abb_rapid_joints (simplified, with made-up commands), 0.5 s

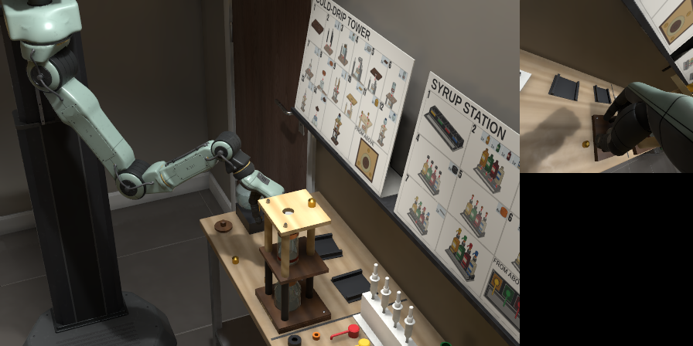R joints -51 28 97 -3 -89 -9, 487 505 189, 10 -8 -99, 56 83 -1, 19, tips 20 30 149, 20 82 150, 8 52 90, -13 48 80. Torso joints 656. Base. Camera 2197 -162 1520, -79 30 -54, 36 93 -1
MoveAbsJ [-51.1,28.4,97.4,-2.8,-88.6,-8.6], v10, fine, tool0;
g_MoveTo 18.6;
Set_thumb [19.5,29.6,148.6];
Set_index [20.3,82.2,150.3];
Set_middle [7.9,52.4,89.5];
Set_ring [-13.4,48.3,79.5];
Set_torso [656.4];
Set_base [0.0,0.0,0.0];

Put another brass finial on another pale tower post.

MoveAbsJ [-45.7,25.2,86.7,4.9,-74.2,-23.3], v200, fine, tool0;
g_MoveTo 18.9;
Set_thumb [19.5,29.4,148.6];
Set_index [20.1,82.5,150.3];
Set_middle [7.8,52.3,89.5];
Set_ring [-13.4,48.6,78.8];
